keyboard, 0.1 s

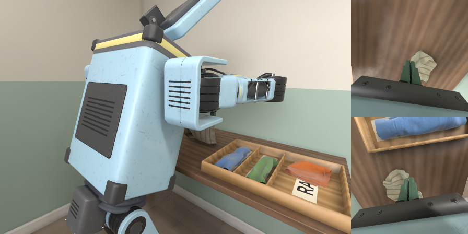R 214 241 930, 4 100 5, -59 6 -81, 2. L 42 235 1067, 4 100 5, 60 -6 80, 2. Base. Camera 1246, 0 22 97, 100 -2 0

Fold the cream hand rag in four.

R> a6 r15 x1 L> a5 r13 w1 x1
